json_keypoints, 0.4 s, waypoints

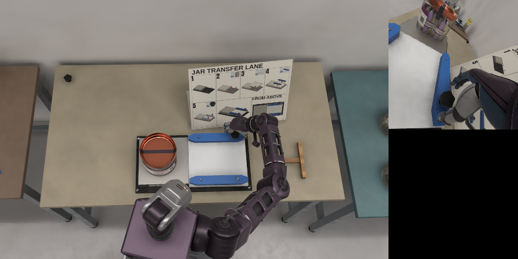R 546 -161 91, -1 0 -100, 18 98 0, 60, tips 13 3 104, 19 76 105, 6 75 105, -9 34 55, -18 33 50. Base. Camera -85 -96 1608, 37 6 -93, 23 -97 3
{"arm": {"points": [547.5, -161.5, 210.5, 538.7, -200.3, 90.5, 553.2, -121.7, 90.6], "thumb": [12.9, 3.1, 104.3], "index": [19.5, 75.8, 105.3], "middle": [5.6, 75.4, 105.1], "ring": [-8.6, 33.9, 55.4], "little": [-18.2, 32.8, 50.1]}, "base": [0.0, 0.0, 0.000]}

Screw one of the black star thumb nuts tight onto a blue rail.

{"arm": {"points": [546.6, -161.7, 202.1, 538.0, -200.9, 82.1, 552.5, -122.1, 82.1], "thumb": [12.7, 3.0, 104.3], "index": [19.4, 76.0, 105.3], "middle": [5.5, 75.6, 105.1], "ring": [-8.6, 33.9, 55.6], "little": [-18.0, 32.0, 49.3]}, "base": [0.1, -0.1, 0.000]}
